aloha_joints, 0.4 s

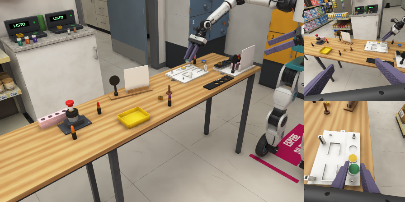R joints 18 95 -51 80 -64 23 -21, 450 -658 876, 58 -7 -81, -11 -99 1, 34. L joints 64 23 -46 93 78 -63 165, 574 -57 1130, 32 -80 -50, -93 -37 0, 128. Torso joints 404. Base. Camera 1714 448 1531, -55 -66 -51, -75 66 -4
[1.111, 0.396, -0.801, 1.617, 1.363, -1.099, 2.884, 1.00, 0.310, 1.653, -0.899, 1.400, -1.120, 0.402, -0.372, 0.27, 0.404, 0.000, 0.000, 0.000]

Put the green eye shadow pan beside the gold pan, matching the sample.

[1.111, 0.396, -0.801, 1.617, 1.363, -1.099, 2.884, 1.00, 0.328, 1.584, -0.931, 1.316, -0.958, 0.412, -0.633, 0.23, 0.404, 0.000, 0.000, 0.000]
